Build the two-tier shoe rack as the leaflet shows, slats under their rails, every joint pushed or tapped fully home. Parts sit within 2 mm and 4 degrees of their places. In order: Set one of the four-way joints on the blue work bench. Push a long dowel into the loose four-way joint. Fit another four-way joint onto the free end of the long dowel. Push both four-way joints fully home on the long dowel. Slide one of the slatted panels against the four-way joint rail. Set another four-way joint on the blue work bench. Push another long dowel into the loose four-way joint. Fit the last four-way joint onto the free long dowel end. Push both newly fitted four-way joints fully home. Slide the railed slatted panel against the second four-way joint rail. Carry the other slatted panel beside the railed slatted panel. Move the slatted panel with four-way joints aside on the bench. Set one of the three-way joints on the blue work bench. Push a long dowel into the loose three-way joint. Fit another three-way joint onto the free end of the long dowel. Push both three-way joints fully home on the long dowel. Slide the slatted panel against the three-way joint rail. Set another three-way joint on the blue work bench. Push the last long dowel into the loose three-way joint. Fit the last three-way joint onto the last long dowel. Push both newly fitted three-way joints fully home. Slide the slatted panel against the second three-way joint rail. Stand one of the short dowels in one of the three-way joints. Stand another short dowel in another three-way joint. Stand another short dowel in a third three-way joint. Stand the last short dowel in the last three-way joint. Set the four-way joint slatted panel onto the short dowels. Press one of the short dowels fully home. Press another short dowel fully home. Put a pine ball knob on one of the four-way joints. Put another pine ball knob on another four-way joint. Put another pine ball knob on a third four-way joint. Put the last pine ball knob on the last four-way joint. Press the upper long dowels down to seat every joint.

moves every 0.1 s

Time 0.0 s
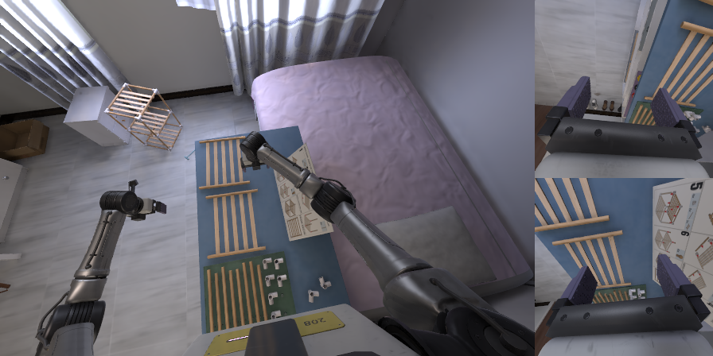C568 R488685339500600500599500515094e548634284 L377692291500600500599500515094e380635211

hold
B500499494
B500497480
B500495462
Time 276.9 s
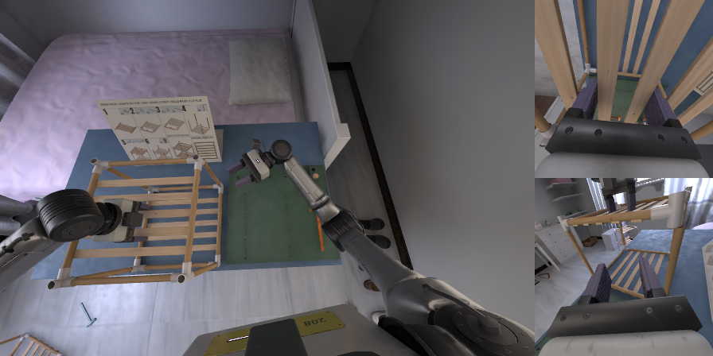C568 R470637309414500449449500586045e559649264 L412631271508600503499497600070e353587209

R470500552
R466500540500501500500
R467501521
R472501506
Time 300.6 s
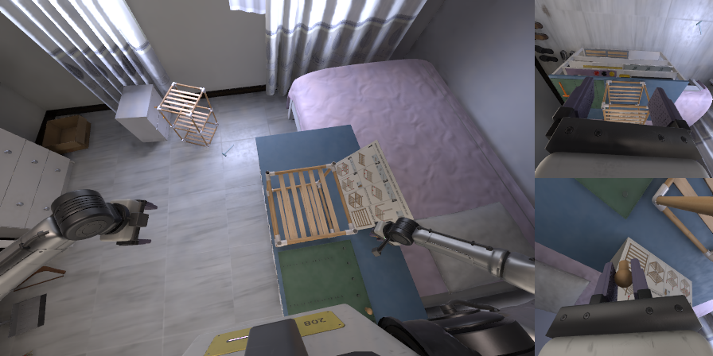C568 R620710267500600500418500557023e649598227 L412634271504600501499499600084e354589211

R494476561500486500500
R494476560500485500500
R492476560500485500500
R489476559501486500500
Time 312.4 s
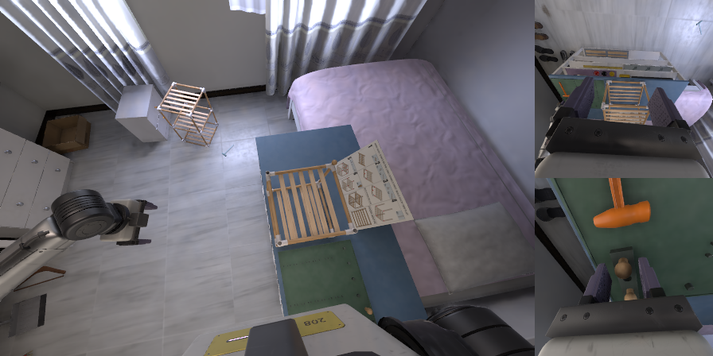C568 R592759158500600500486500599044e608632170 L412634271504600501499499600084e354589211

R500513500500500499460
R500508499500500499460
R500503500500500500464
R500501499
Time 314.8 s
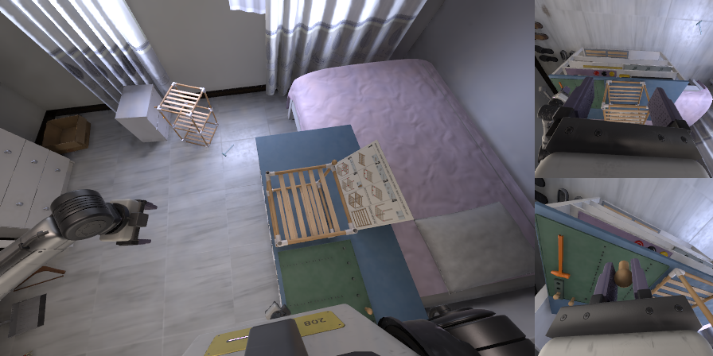C568 R506722194500600500432500573024e584650180 L412634271504600501499499600084e354589211

R470479555500489500500
R470479555500489500500
R470479555500489500500
R470479555500489500500
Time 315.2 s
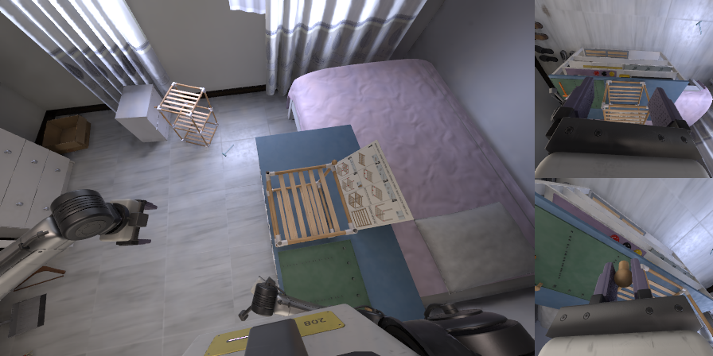C568 R494712218500600500420500561024e574657195 L412634271504600501499499600084e354589211

R470478555500489500500
R470479554500489500500
R471479554500489500500
R471479555500489500500
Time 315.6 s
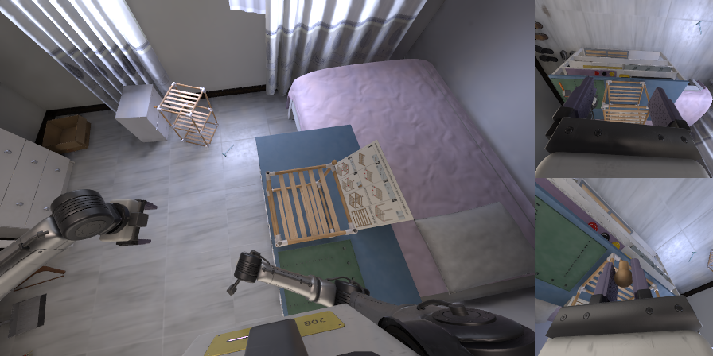C568 R482703242500600500411500546024e560661213 L412634271504600501499499600084e354589211

R473479556501489500500
R475478558501489500500e470495545
R483479559500489500500e477492544
R492480561500489500500e486490546
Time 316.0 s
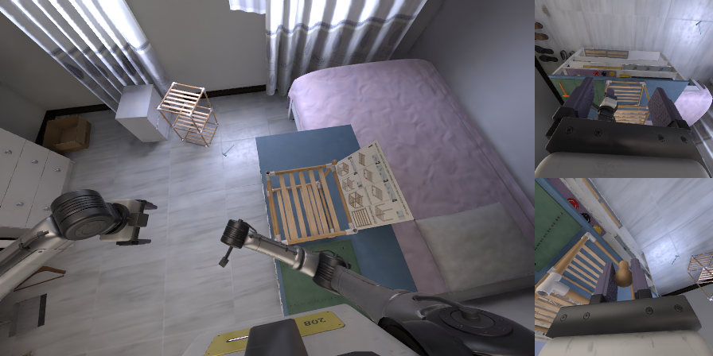C568 R473694267500600500405500531024e549659234 L412634271504600501499499600084e354589211

R504482562500489500500e497489546
R513483562500489500500e505488544
R521485560500489500500e512487541
R526486559500489500500e516486539
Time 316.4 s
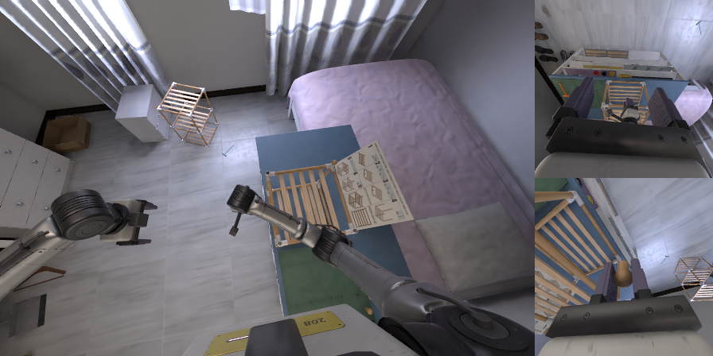C568 R480687293500600500401500515024e550654253 L412634271504600501499499600084e354589211

R528487559500489500500e517485538
R528487558501489500500e517483537
R528487558501489500500e515481535
R527488557500489500500
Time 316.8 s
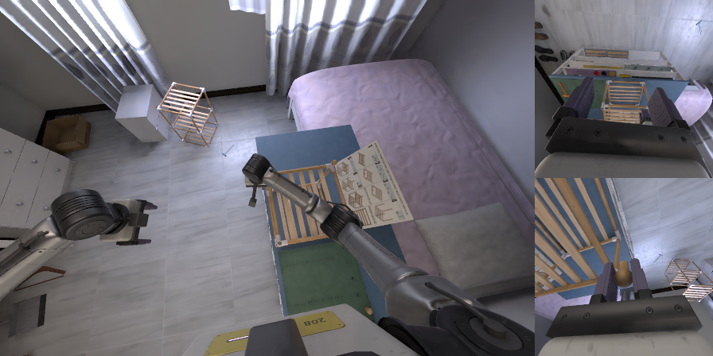C568 R493682318500600500400500498024e557647268 L412634271505600501499499600084e354589211

R524491551500490500500
R520495542500492500500
R514503529500495500500
R508510517500496500500
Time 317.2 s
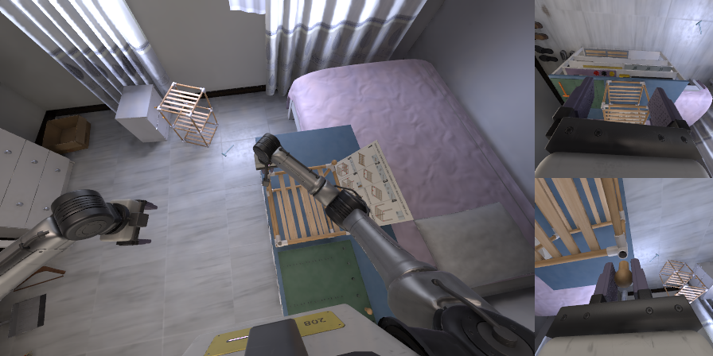C568 R501681334500600500401500487024e561639279 L412634271505600501499499600084e354589211

R503509507
hold
hold
hold
hold
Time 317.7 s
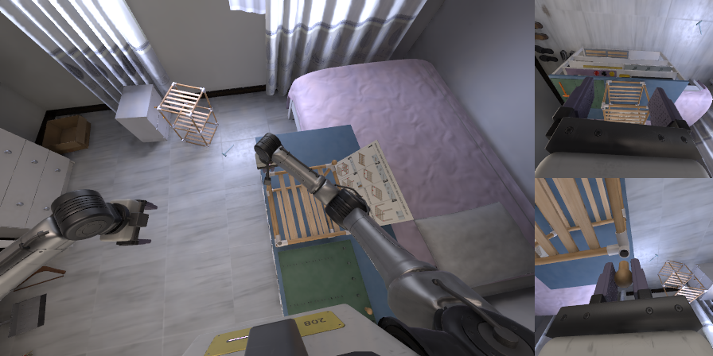C568 R501683335500600500401500486024e561639279 L412634271505600501499499600084e354589211

hold
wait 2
R501504500499500507500
R501508500498500513500
R502510500498500515500
